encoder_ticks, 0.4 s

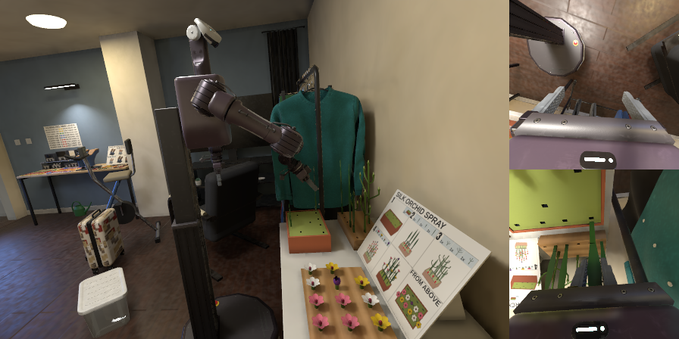R joints 55 12 -87 83 -60 -69 154, 512 9 211, 59 -13 -80, 21 98 0, 24. L joints 50 121 -134 137 -11 -28 74, 46 365 209, 0 0 -100, 0 100 0, 110. Torso joints 923. Base. Camera 101 -1103 614, 11 97 -24, 99 -14 -10
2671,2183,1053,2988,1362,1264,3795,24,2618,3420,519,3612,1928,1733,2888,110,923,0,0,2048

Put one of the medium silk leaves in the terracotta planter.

2666,2184,1047,2983,1391,1264,3771,0,2617,3421,520,3613,1927,1733,2887,110,922,0,0,2048
